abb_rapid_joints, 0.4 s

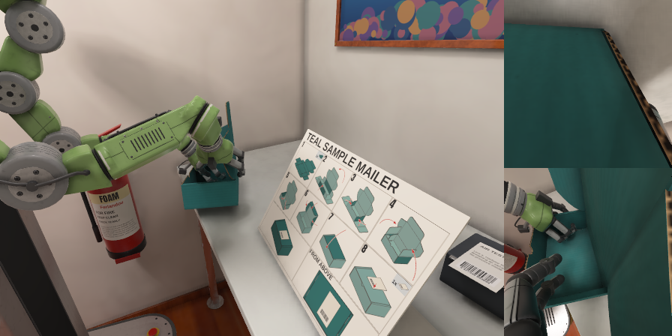R joints -17 -34 77 60 58 -92 68, 480 53 142, 25 60 -76, 92 -39 -1, 68, tips 18 -46 147, 18 38 146, -18 46 146, -18 -46 146. L joints 13 -35 43 84 33 -69 -95, 494 240 15, 60 -8 -80, 12 99 0, 6, tips 19 10 128, 18 -12 125, -18 -11 127, -18 10 129. Torso joints 729. Base. Camera 375 -710 490, 22 88 -42, 96 -27 -7
T_ROB_R: MoveAbsJ [-16.8,-33.8,77.2,60.0,58.3,-92.3,67.6], vmax, fine, tool0;
T_ROB_R: g_MoveTo 68.0;
T_ROB_R: Set_thumb [18.2,-46.0,146.8];
T_ROB_R: Set_index [18.4,37.9,146.3];
T_ROB_R: Set_middle [-18.4,46.3,146.5];
T_ROB_R: Set_ring [-18.4,-46.4,146.3];
T_ROB_L: MoveAbsJ [13.1,-34.6,43.0,84.5,33.1,-68.7,-95.1], vmax, fine, tool0;
T_ROB_L: g_MoveTo 6.1;
T_ROB_L: Set_thumb [18.9,10.2,127.6];
T_ROB_L: Set_index [18.4,-11.9,125.2];
T_ROB_L: Set_middle [-18.4,-11.1,126.6];
T_ROB_L: Set_ring [-18.4,10.4,129.1];
Set_torso [729.1];
Set_base [0.0,0.0,0.0];

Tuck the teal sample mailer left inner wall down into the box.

T_ROB_R: MoveAbsJ [-18.5,-30.7,75.7,58.0,54.3,-88.6,70.0], vmax, fine, tool0;
T_ROB_R: g_MoveTo 76.7;
T_ROB_R: Set_thumb [18.2,-46.0,146.1];
T_ROB_R: Set_index [18.4,47.5,146.9];
T_ROB_R: Set_middle [-18.4,45.7,146.9];
T_ROB_R: Set_ring [-18.4,-46.3,146.3];
T_ROB_L: MoveAbsJ [12.6,-34.5,42.3,84.1,32.1,-67.4,-95.0], vmax, fine, tool0;
T_ROB_L: g_MoveTo 0.0;
T_ROB_L: Set_thumb [18.7,2.9,123.5];
T_ROB_L: Set_index [18.4,-2.8,120.4];
T_ROB_L: Set_middle [-18.4,2.0,118.7];
T_ROB_L: Set_ring [-18.4,-7.2,118.4];
